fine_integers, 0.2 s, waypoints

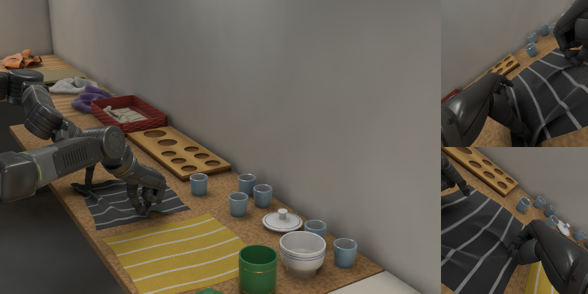R 337 -452 14, 2 11 -99, 98 -20 0, 0, tips 16 37 124, 18 48 124, 7 45 63, -10 43 56, -22 42 51. L 375 -281 24, 17 -18 -97, -91 35 -23, 76, tips 15 20 120, 15 -99 125, 7 -43 74, -9 -40 66, -21 -39 59. Base. Camera -380 -1375 602, 68 65 -35, 69 -72 0
33747,-45183,1430,-23734,-19441,-1297,0,1621,3686,12415,1772,4807,12401,677,4496,6256,-1013,4284,5582,-2191,4156,5109,37537,-28124,2382,-17192,25466,-3830,7622,1500,2013,11991,1473,-9875,12532,664,-4345,7396,-946,-3985,6555,-2087,-3875,5929,0,0,0

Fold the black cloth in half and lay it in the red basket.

33737,-45259,1030,-23785,-19382,-1179,0,1813,6555,11116,2156,2506,11093,675,4469,6320,-969,4147,5720,-2144,4135,5157,36268,-27952,1982,-17110,25430,-3904,8391,1400,2713,11591,1479,-9872,12535,666,-4349,7334,-951,-3979,6558,-2150,-3877,5843,-38,-3,-2
